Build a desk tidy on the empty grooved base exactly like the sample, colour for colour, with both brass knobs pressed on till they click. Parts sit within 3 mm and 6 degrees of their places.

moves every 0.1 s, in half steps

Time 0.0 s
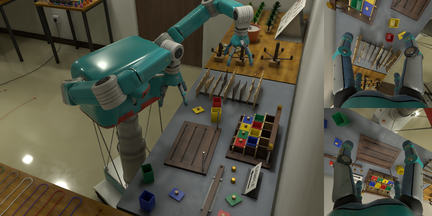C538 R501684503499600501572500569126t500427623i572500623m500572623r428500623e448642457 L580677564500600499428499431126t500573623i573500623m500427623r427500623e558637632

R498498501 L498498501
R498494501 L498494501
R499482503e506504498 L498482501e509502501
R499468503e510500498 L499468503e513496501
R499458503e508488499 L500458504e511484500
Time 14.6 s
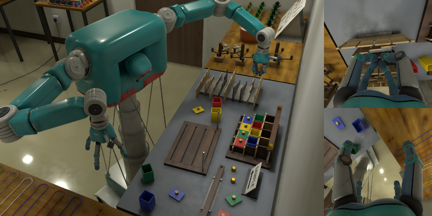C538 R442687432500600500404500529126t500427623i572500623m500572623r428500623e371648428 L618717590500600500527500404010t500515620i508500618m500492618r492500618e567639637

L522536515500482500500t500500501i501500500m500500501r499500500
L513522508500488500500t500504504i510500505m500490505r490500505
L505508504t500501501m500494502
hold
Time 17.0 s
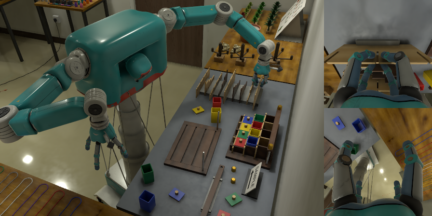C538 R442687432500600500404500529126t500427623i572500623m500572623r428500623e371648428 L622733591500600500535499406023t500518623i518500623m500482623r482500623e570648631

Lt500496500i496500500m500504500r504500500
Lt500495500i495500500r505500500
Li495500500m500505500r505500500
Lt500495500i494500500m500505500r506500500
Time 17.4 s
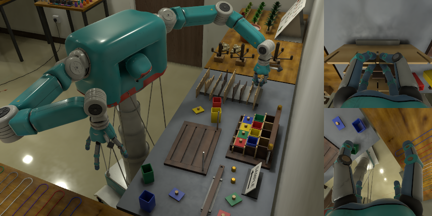C538 R442687432500600500404500529126t500427623i572500623m500572623r428500623e371648428 L622733591500600499535499406014t500514623i514500623m500486623r486500623e570648631

Lt500495500i494500500m500505500r506500500
Lm500505500
Lt500495497i490500494m500509495r510500494
Lt500484489i475500481m500524482r525500481
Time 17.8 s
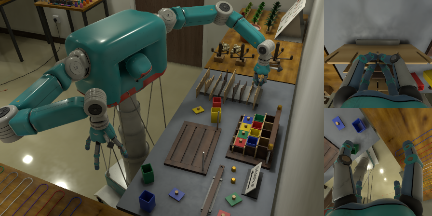C538 R442687432500600500404500529126t500427623i572500623m500572623r428500623e371648428 L622733591500600500535499406008t500511623i511500624m500489624r489500624e570648631

Lt500477482i467500471m500532472r533500470
Lt500480485i470500475m500529476r530500475
Lt500477482i466500468m500533470r534500469
Lt500476480i464500464m500535466r536500465
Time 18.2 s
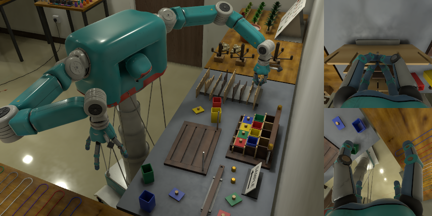C538 R442687432500600500404500529126t500427623i572500623m500572623r428500623e371648428 L622733591500600500535500406004t500508621i509500622m500491622r491500622e570649631

Lt500475479i463500463m500535465r536500464
hold
L500490500
L500482500
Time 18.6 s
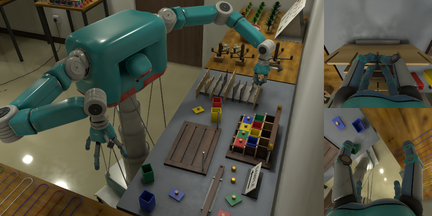C538 R442687432500600500404500529126t500427623i572500623m500572623r428500623e371648428 L622732591500600500535500406004t500508621i509500622m500491622r491500622e570648631

L500470500
L499458498
L493440493
L486428485
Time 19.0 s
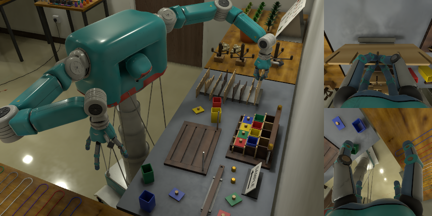C538 R442687432500600500404500529126t500427623i572500623m500572623r428500623e371648428 L621722589500600499535499406004t500508621i509500622m500491622r491500622e569644633

L474418474500498500500
L462414460
L450426446
L440442434
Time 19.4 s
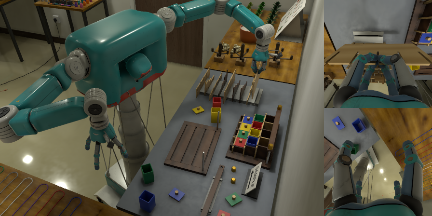C538 R442687432500600500404500529126t500427623i572500623m500572623r428500623e371648428 L612706580501600499536499407004t500508621i509500622m500491622r491500622e568636636

L429460422500498500500
L423476416502498499500
L420486411
L419488410e518500447
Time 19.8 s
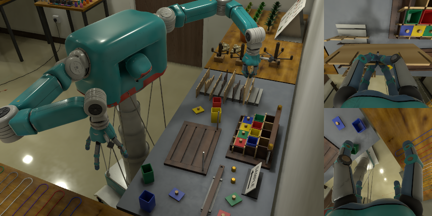C538 R442687432500600500404500529126t500427623i572500623m500572623r428500623e371648428 L595702561501600500537500407004t500508621i509500622m500491622r491500622e570635630

L417486411501498502500
L417486411
L417486411500498500500t500476481i463500462
L418486412502498499500
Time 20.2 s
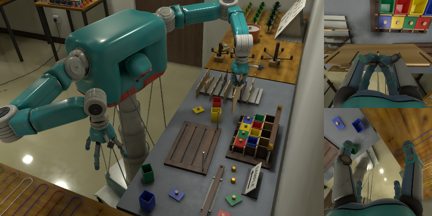C538 R442687432500600500404500529126t500427623i572500623m500572623r428500623e371648428 L577699541501600501538501408004t500508621i509500622m500491622r491500622e574636615

L417486411
L417488411
L418492412500498500500
L417494411e487502393
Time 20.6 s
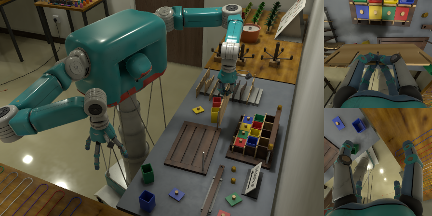C538 R442687432500600500404500529126t500427623i572500623m500572623r428500623e371648428 L559698522501600503539502408004t500508621i509500622m500491622r492500622e574638594

L417498411
L418502412502500499500
L427514421502498499500
L436530432
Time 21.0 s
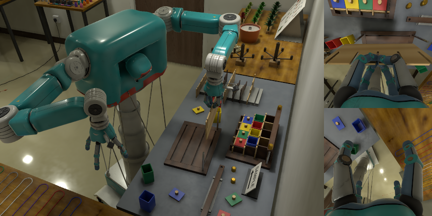C538 R442687432500600500404500529126t500427623i572500623m500572623r428500623e371648428 L545699505502600504540503408004t500508621i509500622m500491622r492500622e568640571

L453558450
L466582467
L481590482
L489586491m500536464
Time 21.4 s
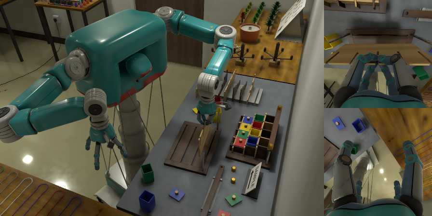C538 R442687432500600500404500529126t500427623i572500623m500572623r428500623e371648428 L537716497501600504540503408004t500508621i509500622m500491622r492500622e562650561

L492564496
L496538498
L497516499
hold
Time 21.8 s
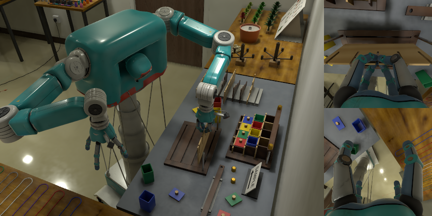C538 R442687432500600500404500529126t500427623i572500623m500572623r428500623e371648428 L536726496501600504540503408004t500508621i509500622m500491622r492500622e560656560

hold
hold
L503498501502500499500
L509500499503500501500
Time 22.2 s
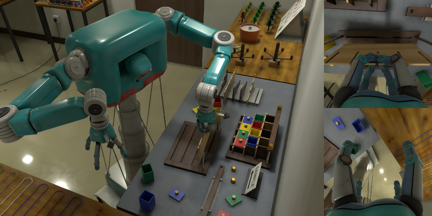C538 R442687432500600500404500529126t500427623i572500623m500572623r428500623e371648428 L537726496502600504540503408004t500508621i509500622m500491622r492500622e560656559

L508502497
L508502497503502501500
L508502497
L508502497503500501500
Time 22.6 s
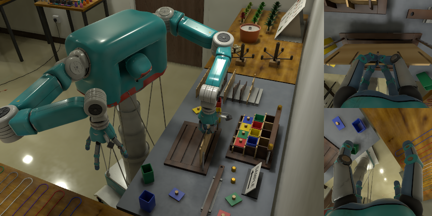C538 R442687432500600500404500529126t500427623i572500623m500572623r428500623e371648428 L539727495501600506539505408004t500508621i509500622m500491622r492500622e559656559

L509502499
L509502499501500502500
L509502496501502502500
L508502497503502501500t500477482i463500461
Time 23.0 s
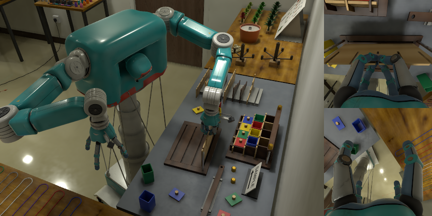C538 R442687432500600500404500529126t500427623i572500623m500572623r428500623e371648428 L541729494500600508539507408004t500508621i509500622m500491622r492500622e559657558

L504502499
L502504499
L500504500
L500504500
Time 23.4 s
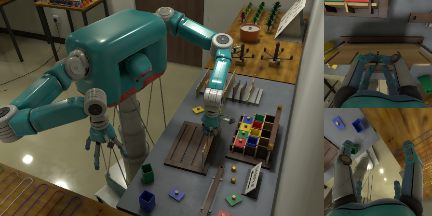C538 R442687432500600500404500529126t500427623i572500623m500572623r428500623e371648428 L542730494500600508539508408004t500508621i509500622m500491622r492500622e558658557

L502502499
L504500499
L504498499
L504498499
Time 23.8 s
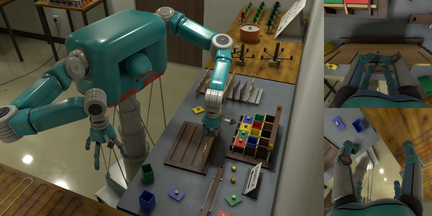C538 R442687432500600500404500529126t500427623i572500623m500572623r428500623e371648428 L542731494500600508538508408004t500508621i509500622m500491622r492500622e558658557

L500500500
L496502501498498501500
L495504503
L498504504496500501500
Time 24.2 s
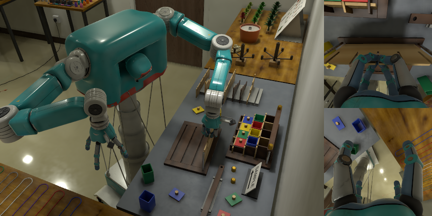C538 R442687432500600500404500529126t500427623i572500623m500572623r428500623e371648428 L542732494499600507539507408004t500508621i509500622m500491622r492500622e558659558

L499504506494500502500
L500504507
L502504506497500499500
L499504503t500481486i467499470m501531472r531499473
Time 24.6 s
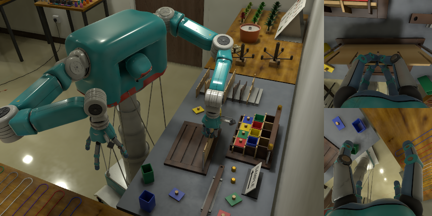C538 R442687432500600500404500529126t500427623i572500623m500572623r428500623e371648428 L542734494499600504539504408004t500508621i509500622m500491622r492500622e559660560

L498500501500500500500t500492496i485500491m500514492r514500492
Lt500501500i501500500m500499500r499500500
Lt500502500i502500500m500498500r498500500
Lt500503500i503500500m500497500r497500500
Li503500500m500497500r497500500
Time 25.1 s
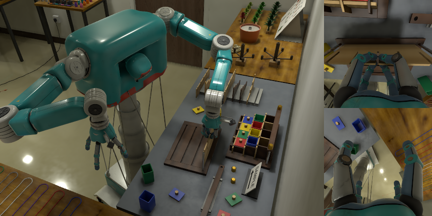C538 R442687432500600500404500529126t500427623i572500623m500572623r428500623e371648428 L542734494499600504539505408011t500512622i512500623m500488622r488500622e559660560

Lt500502500i503500500
hold
Li501500500
Li502500500r498500500
Lt500502500i502500500m500498500
Lt500502501r497500500
Lt500503501i502500500
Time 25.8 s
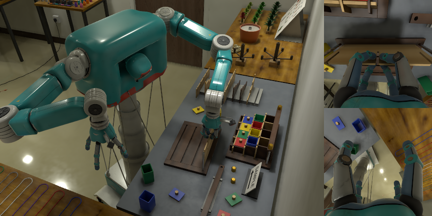C538 R442687432500600500404500529126t500427623i572500623m500572623r428500623e371648428 L542734494499600505539505408016t500514622i515500623m500485622r485500623e559660560

Li501500501m500498501
Lr499500501
Lt500503501i502500501m500497501r498500501
L499492503i502500500
L499486503t500504500i504500500m500496500r497500500
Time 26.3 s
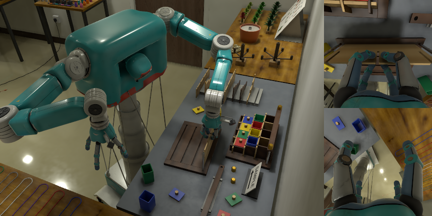C538 R442687432500600500404500529126t500427623i572500623m500572623r428500623e371648428 L542733495499600505539505408023t500518623i518500623m500482623r482500623e559660560

L500472500
L498462501m500498500
L503458512
L510456529r499500500
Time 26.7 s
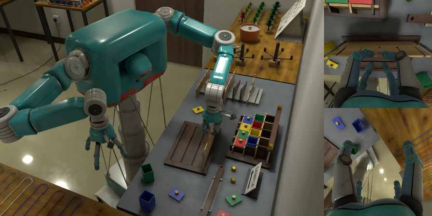C538 R442687432500600500404500529126t500427623i572500623m500572623r428500623e371648428 L543726496499600504539505408027t500520623i520500623m500480623r480500623e561656561

L520464556
L529472581498502501500t500498501i498500500m500502500r502500500
L537480600t500495499i492500497m500508497r508500497
L541486610t500498500i498500500m500502500r502500500
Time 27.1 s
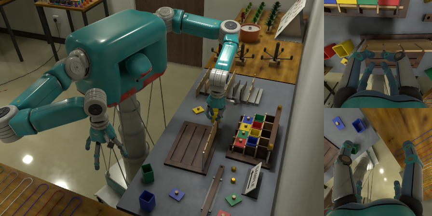C538 R442687432500600500404500529126t500427623i572500623m500572623r428500623e371648428 L550720514498600503538504407021t500518623i517500622m500483622r484500622e570651577

L540492612499500498500
L540496612
L541500614500502500500
L543504613
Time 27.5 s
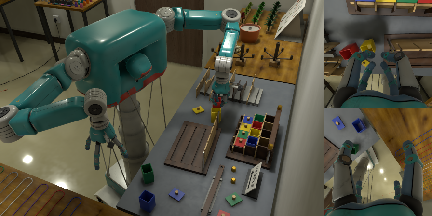C538 R442687432500600500404500529126t500427623i572500623m500572623r428500623e371648428 L559720539499600502537502407022t500518623i518500623m500482623r482500623e575647602

L541506614e493472610
L540508612500500500500e485468608
L540508612
L540508612500502500500
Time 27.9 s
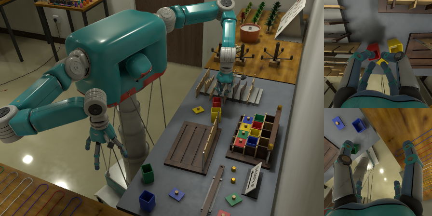C538 R442687432500600501404500529126t500427623i572500623m500572623r428500623e371648428 L567722561499600502537502407022t500518623i518500623m500482623r482500623e572641626

L543508613499502498500
L541508614
L541508614
L541508614498502501500
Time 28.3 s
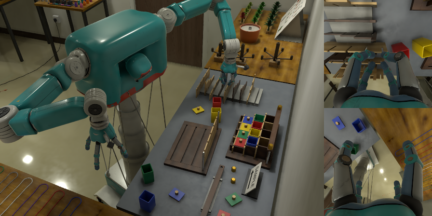C538 R442687432500600500404500529126t500427623i572500623m500572623r428500623e371648428 L577725588500600501536501407022t500518623i518500623m500482623r482500623e562634645

L538508605
L534506592
L526504569499500498500
L517502544
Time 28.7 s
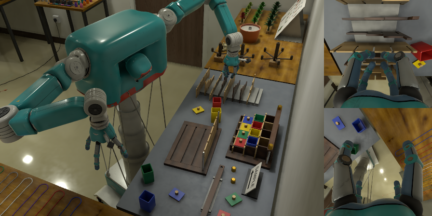C538 R442687432500600500404500529126t500427623i572500623m500572623r428500623e371648428 L584727605500600500535500406022t500518623i518500623m500482623r482500623e555628654

L507500522
L501498509
hold
hold
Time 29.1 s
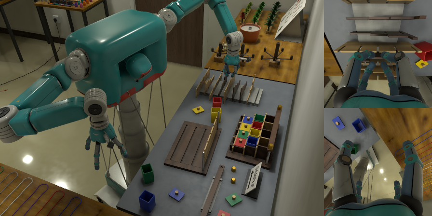C538 R442687432500600500404500529126t500427623i572500623m500572623r428500623e371648428 L585727608500600500535499406022t500518623i518500623m500482623r482500623e554628655

L500506500
L502516499501500502500
L502528499
L501536497501502502500
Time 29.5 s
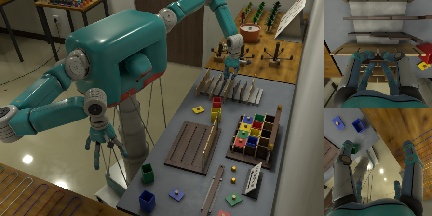C538 R442687432500600500404500529126t500427623i572500623m500572623r428500623e371648428 L585732608499600500535501406022t500518623i518500623m500482623r482500623e555630654

L502536499
L500530500
L498518501
L500510500
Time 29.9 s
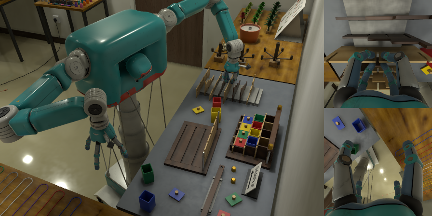C538 R442687432500600500404500529126t500427623i572500623m500572623r428500623e371648428 L585738607499600501535501406022t500518623i518500623m500482623r482500623e558634652

L500504500
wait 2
Lt500496500i495500500m500504500r504500500
Lm500505500r505500500
Lt500496500i494500500m500505500r505500500
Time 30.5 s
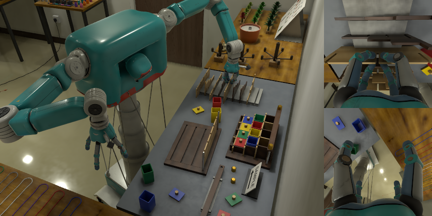C538 R442687432500600500404500529126t500427623i572500623m500572623r428500623e371648428 L585738607499600501535501406018t500515623i515500624m500484623r485500623e558635652

Lt500496500i494500500m500505500r505500500
Lt500496500i494500500m500505500r505500500
Lt500496501m500505500r505500500
Lt500495498i490500495m500509496r509500496
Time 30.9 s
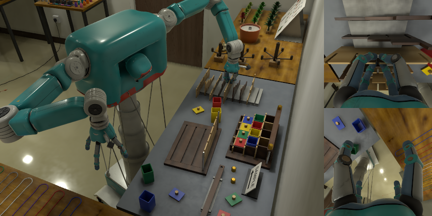C538 R442687432500600500404500529126t500427623i572500623m500572623r428500623e371648428 L585738607499600501535501406009t500511624i511500625m500489624r489500624e558635652

Lt500484489i475500481m500524482r524500482
Lt500477481i465500469m500534470r533500470
Lt500482486i471500476m500528477r528500477
Lt500481486i468500473m500530475r530500475
Lt500478482i465500466m500534468r534500468
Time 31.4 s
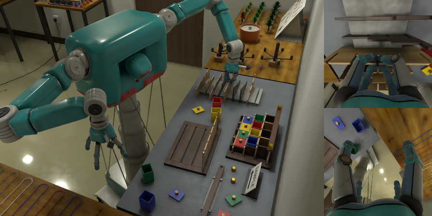C538 R442687432500600500404500529126t500427623i572500623m500572623r428500623e371648428 L585738607499600501535501406004t500509621i509500623m500491622r491500622e558635652

Lt500476480i463500462m500536464r535500465
Lr536500465
L498492501t500476480m500536463r536500464
L500484500i462500462
L500470500
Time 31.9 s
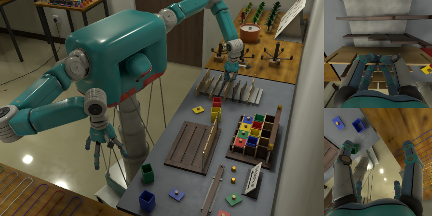C538 R442687432500600500404500529126t500427623i572500623m500572623r428500623e371648428 L585736607499600501534501406004t500508621i509500623m500491622r491500622e558634652

L499456498i462500461
L497440492
L491432482
L480432463500498500500
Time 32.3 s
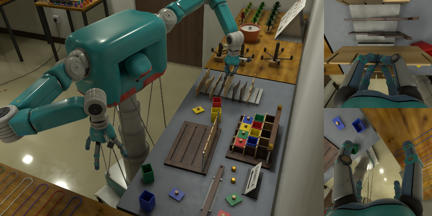C538 R442687432500600500404500529126t500427623i572500623m500572623r428500623e371648428 L584725605499600500535501406004t500508621i509500623m500491622r492500622e554628654

L469438442
L459450419e520498475
L452464405502500499500
L448472395
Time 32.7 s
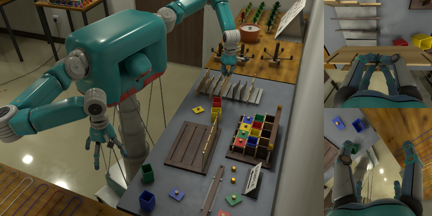C538 R442687432500600500404500529126t500427623i572500623m500572623r428500623e371648428 L576715589500600501535501406004t500508621i509500623m500491622r492500622e558627650

L444476393503498501500
L445476395
L444476393
L445482395502498499500e543526398
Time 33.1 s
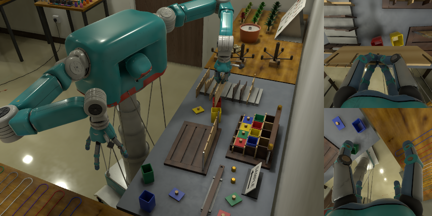C538 R442687432500600500404500529126t500427623i572500623m500572623r428500623e371648428 L563710563500600503536503407004t500508621i509500623m500491622r492500622e569634633

L444488393e537524385
L445498395e527526381
L446508397
L446516397500498500500
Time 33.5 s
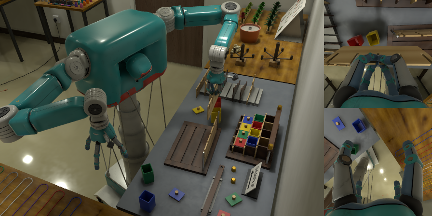C538 R442687432500600500404500529126t500427623i572500623m500572623r428500623e371648428 L551711540500600504537504407004t500508621i509500623m500491622r492500622e575640607

L443524396502498499500
L443526396
L445528398502500499500t500477481m501537462r536499464
L447534401
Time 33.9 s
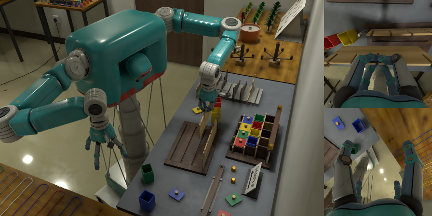C538 R442687432500600500404500529126t500427623i572500623m500572623r428500623e371648428 L539717517500600506538505408004t500508621i509500623m500491622r492500622e571649580

L449542409500498500500
L456552422
L465554439500500500500
L477542462
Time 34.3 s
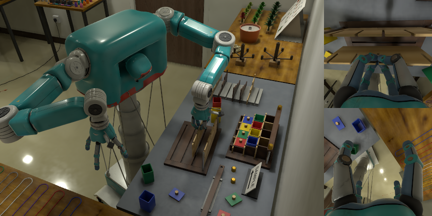C538 R442687432500600500404500529126t500427623i572500623m500572623r428500623e371648428 L531727502500600507539506408004t500508621i509500623m500491622r492500622e562657562

L487528480
L495512492
hold
hold
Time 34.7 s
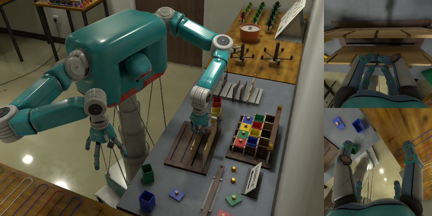C538 R442687432500600500404500529126t500427623i572500623m500572623r428500623e371648428 L530732499500600507538506408004t500508621i509500623m500491622r492500622e559660559

hold
L500498500
L500504500502500499500
L500508500504500499500
